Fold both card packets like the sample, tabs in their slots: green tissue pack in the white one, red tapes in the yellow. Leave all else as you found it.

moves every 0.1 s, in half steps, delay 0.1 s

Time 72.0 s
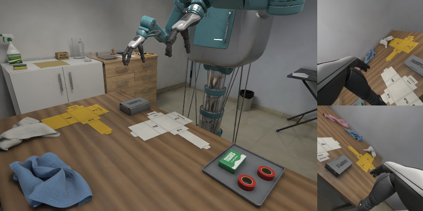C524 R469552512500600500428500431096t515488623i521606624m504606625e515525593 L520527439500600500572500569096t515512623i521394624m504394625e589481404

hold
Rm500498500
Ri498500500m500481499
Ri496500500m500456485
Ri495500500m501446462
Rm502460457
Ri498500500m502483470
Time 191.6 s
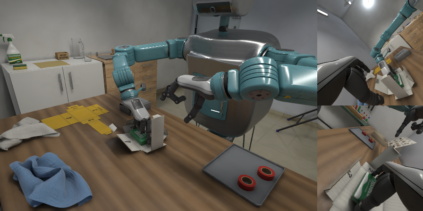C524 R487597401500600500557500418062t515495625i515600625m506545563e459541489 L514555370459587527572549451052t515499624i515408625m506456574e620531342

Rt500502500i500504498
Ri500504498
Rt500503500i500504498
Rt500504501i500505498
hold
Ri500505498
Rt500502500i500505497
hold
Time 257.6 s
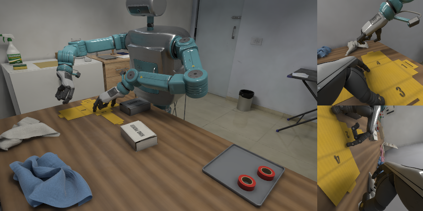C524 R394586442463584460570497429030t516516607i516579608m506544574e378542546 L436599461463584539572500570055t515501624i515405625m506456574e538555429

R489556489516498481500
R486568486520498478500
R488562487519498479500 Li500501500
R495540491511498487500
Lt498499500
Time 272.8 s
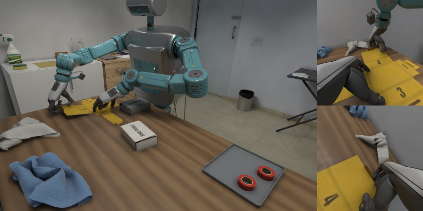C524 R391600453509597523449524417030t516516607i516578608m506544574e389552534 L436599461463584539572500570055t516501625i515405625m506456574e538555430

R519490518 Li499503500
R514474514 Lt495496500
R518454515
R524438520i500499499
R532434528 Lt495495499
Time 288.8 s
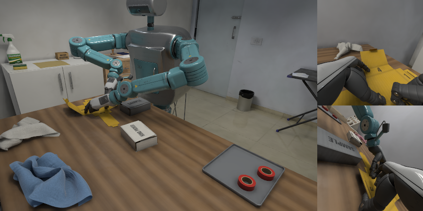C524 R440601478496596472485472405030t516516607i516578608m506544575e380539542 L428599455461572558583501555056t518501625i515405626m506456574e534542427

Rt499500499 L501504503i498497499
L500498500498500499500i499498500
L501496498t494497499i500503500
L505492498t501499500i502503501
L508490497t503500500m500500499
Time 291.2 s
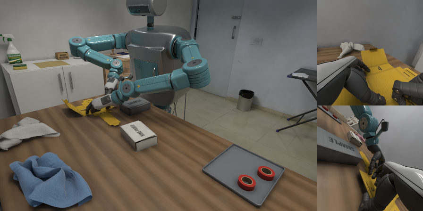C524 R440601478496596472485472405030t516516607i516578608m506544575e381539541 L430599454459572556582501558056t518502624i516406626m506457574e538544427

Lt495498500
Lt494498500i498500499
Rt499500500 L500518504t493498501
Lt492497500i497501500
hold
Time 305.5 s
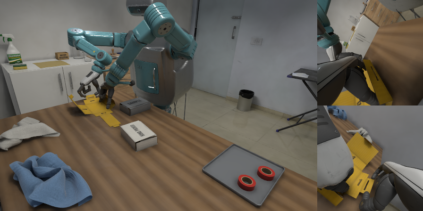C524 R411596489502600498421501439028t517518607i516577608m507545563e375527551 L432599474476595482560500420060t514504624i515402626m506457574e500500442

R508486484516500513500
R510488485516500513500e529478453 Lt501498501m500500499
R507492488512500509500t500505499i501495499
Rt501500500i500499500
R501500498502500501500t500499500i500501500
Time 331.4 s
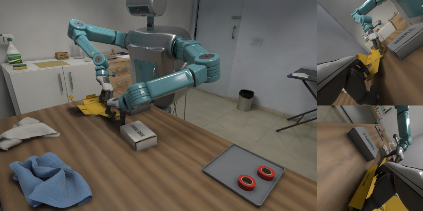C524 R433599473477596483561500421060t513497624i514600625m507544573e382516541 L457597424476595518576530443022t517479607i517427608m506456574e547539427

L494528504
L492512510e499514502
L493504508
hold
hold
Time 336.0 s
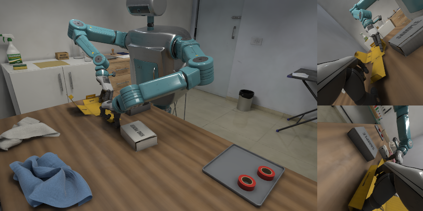C524 R433599473477596482561500421060t513497624i515600625m507544573e382516541 L452599424478596516577527442030t516484607i516422608m506456574e541542427

L485520516
L480516522
L480504522501500498500
L486484518503508497500
L490464513503514497500
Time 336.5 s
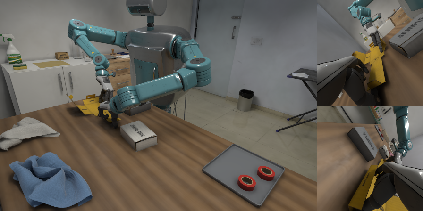C524 R433599473477596482561500421060t513497624i515600625m507544573e382516541 L448601429479596517577527442030t516484607i516422608m506456574e539543427

L489446517506518496500
L484438524506518496500e469468496
L478434530504518495500
L475438535504518495500
L471446540507520494500
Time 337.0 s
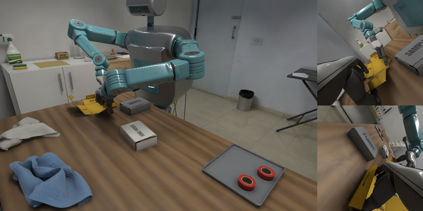C524 R433599473477596482561500421060t513497624i515600625m507544573e382516541 L444586435486596524567527431030t516484607i516422608m506456574e532537426

L468452543507520494500
L463460550504518495500
L461468556504518495500
L457480560503520493500
L454488562501522492500
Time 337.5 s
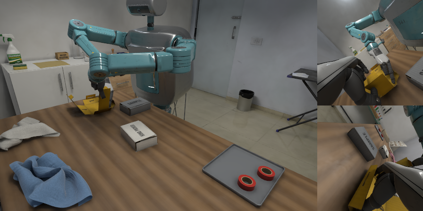C524 R433599473477596482561500421060t513497624i515600625m507544573e382516541 L436574448495595529556527422030t516484607i516422608m506456574e519532428

L456500562501520492500
L458512559502514494500
L460524553503508499500
L462532547
L464540542502500501500
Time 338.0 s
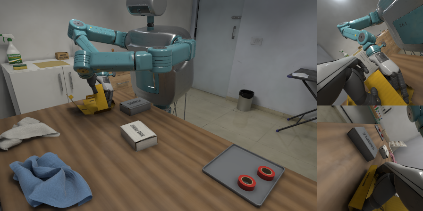C524 R433599473477596482561500421060t513497624i515600625m507544573e382516541 L425577464504595531546526415030t516484607i516422608m506456574e502534434

L468546537504500501500
L475552531506500502500e479530515
L480556524509500506500e484534513
L485556516512498507500e490550513
L489552511514500508500e496560516
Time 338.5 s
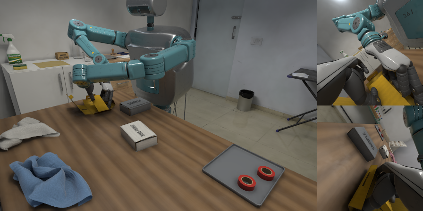C524 R433599473477596482561500421060t513497624i515600625m507544573e382516541 L418589473502593536545531416030t516484607i516422608m506456574e495542438

L494534504509500504500e497542512
L497510501502500501500e501512503
L502476494493500497500e506478491
L510450487487500495500e508456484
L514438482488500493500e511450483
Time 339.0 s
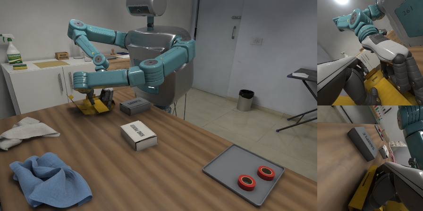C524 R433599473477596482561500421060t513497624i515600625m507544573e382516541 L418591473500593538545534417030t516484607i516422608m506456574e495548440

L514438480491500494500e513452484
L512436479494500498500
L515432478
L518430477
L518436475
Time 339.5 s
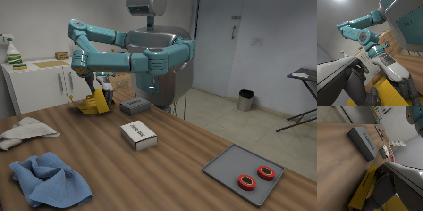C524 R433599473477596482561500421060t513497624i515600625m507544573e382516541 L422574468503595532546527415030t516484607i516422608m506456574e498537435

L511460483
L503486493
hold
hold
hold
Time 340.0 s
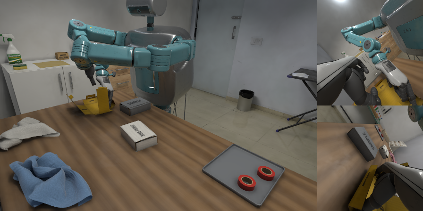C524 R433599473477596482561500421060t513497624i515600625m507544573e382516541 L424567465503595532546527415030t516484607i516422608m506456574e501533434

hold
hold
R496502500t502501501 L527502474500484496500e547492480
R496488500t502503501 L556502451498470493500e587488463
R498458499t502502500 L571500440498462495500e610490461
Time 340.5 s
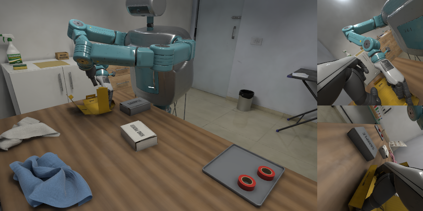C524 R433599473477596483561500421059t514498625i515600625m507544573e382516541 L428567462502595532552526419030t516484607i516422608m506456574e504532433

R500426500e514428518 L569498443498462495500e610492472
R496406505 L569498445498462493500e602490482
R493418506t501498500i500495500m500500502 L557500454500470496500e581492491
R495456502t501500500i500498500m500500501 L528502477
R497490501t500499500m500500501 L505502493
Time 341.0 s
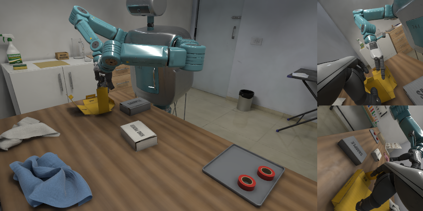C524 R432580473478596481561499421056t515499624i515597626m507544574e386499547 L444567448497595530575522438030t516484607i516422608m506456574e531530426

Rt500499500i500499500 L496502499501500498500
hold
Ri500498500
R500500500 L500500500
R486486514501510496500 L513500490500494500500
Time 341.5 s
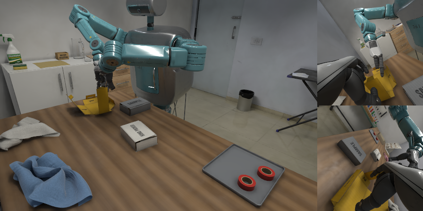C524 R432580473478596482561499421056t515498624i515595626m507544574e386497548 L444567448497595531576522439030t516484607i516422608m506456574e532530426

R467464530503522493500 L530500478499484497500
R469464529500520494500 L542498469497478497500
R485484516501510496500 L543498467497476497500
R478498517502514494500 L550502460499472497500
R456500536504524491500 L561502449500468496500e575490512
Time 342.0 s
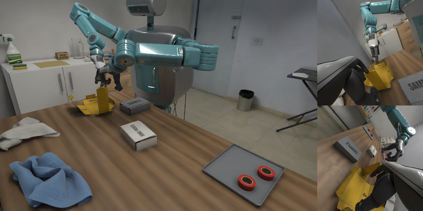C524 R427575479480597485550497414056t515498624i515595626m507544574e384494556 L453566441494596528585520452030t516484607i516422608m506456574e542529426

R440500554504532489500e466522575 L567500445498464493500
R434500558505536487500e465534585 L569498445498464493500
R435502556505536487500e468542586 L569500443498464493500
R435500556505536487500e472548592 L568500443498462493500
R435500556505534487500e479552593 L567498445498462495500
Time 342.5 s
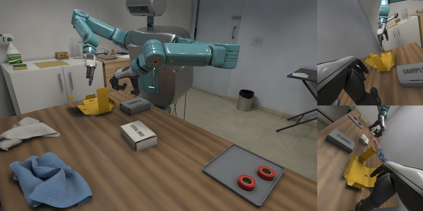C524 R411575493489599494522496403056t515498624i515595626m507544574e376501575 L470567427490596525597514482030t516484607i516422608m506456574e563528431

R435500556505534487500e489550588 L567500445498464493500
R435500556505536487500 L568502443498464493500
R436500554504536489500e503548581 L568502443497462492500
R454500540503524493500 L569498445497462492500
R480502518501510496500 L569500445498464493500
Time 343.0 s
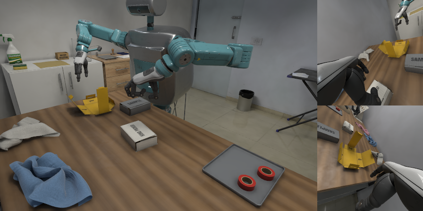C524 R394574508499600499490499400056t515498624i515595626m507544574e373514599 L488567412488597519598509516030t516484607i516422608m506456574e578529439

L568502443498464495500
R501500498502500501500 L568502443498462495500
L567498445498462493500
L567500445498462493500
L568500443497462492500
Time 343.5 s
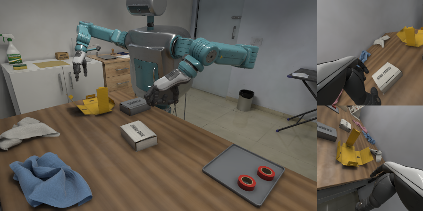C524 R393575509500600500488500401056t515498624i515595626m507544574e374516602 L506566397488598514587504548030t516484607i516422608m506456574e587530446

L568500443497464492500
L567500445498464495500
L565500444498462495500
L567500445497462492500
L567500445497464492500
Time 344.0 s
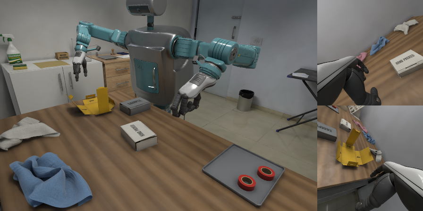C524 R393575509500600500488500401056t515498624i515595626m507544574e374516602 L524567381489599508566501575030t516484607i516422608m506456574e590531450

L567500445498464493500
L568500443498462493500
L566500442497462492500
L565500444496462494500
L565500444498462495500
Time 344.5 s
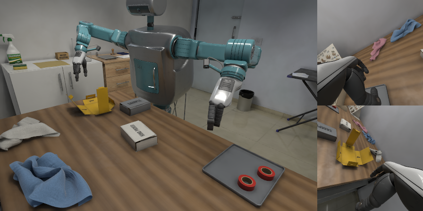C524 R393575509500600500488500401056t515498624i515595626m507544574e374516602 L542567366493600504537499593030t516484607i516422608m506456574e590531449

L567500445498464493500
L565502444497464492500
L562506447497462492500
L555522453498466495500
L546544460498474495500
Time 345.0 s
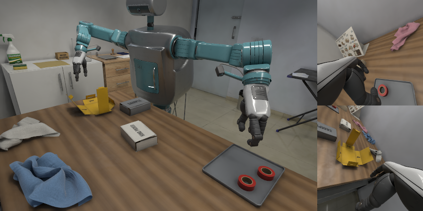C524 R393575509500600500488500401056t515498624i515595626m507544574e374516602 L560568352498600501504499600030t516484607i516422608m506456574e585530444

L530572473498486495500
L513594488
L503576499
L500534500
hold
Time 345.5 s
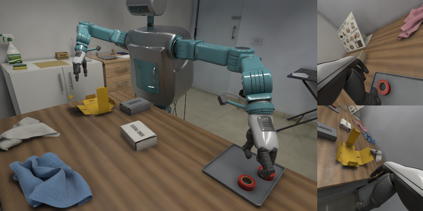C524 R393575509500600500488500401056t515498624i515595626m507544574e374516602 L565585347500600500495500600030t516484607i516422608m506456574e582532442

hold
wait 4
L500498500
hold
hold
hold
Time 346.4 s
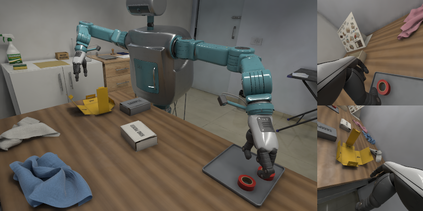C524 R393575509500600500488500401056t515498624i515595626m507544574e374516602 L565585347500600500495500600030t516484607i516422608m506456574e582533442

Li499499501
Lt501503505i499495507
Lt502510513i498486514
Lt499519516i499478514
Lt497522510i501480507
Lt499516503
Lt500509500
